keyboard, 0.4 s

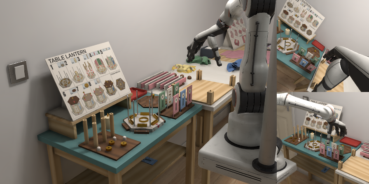R 321 451 1614, 0 100 0, -81 0 59, 136, tips 21 -16 175, 30 148 177, 6 149 178, -18 150 173, -40 147 146. Base. Camera 720, -1 35 94, 100 3 0

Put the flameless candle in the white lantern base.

> d2 B 19 11 -1.8
